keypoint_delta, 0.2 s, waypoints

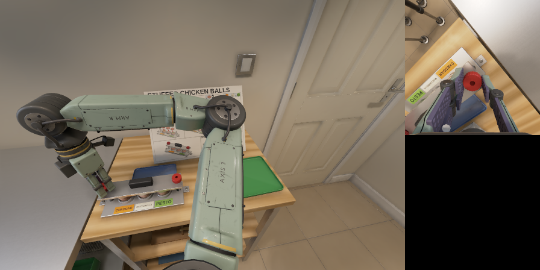R -306 388 259, 0 100 0, -85 0 53, 30. Base. Camera 476, 0 60 80, 100 0 0

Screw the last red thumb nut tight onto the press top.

R500500502489500499512500500 B500500500
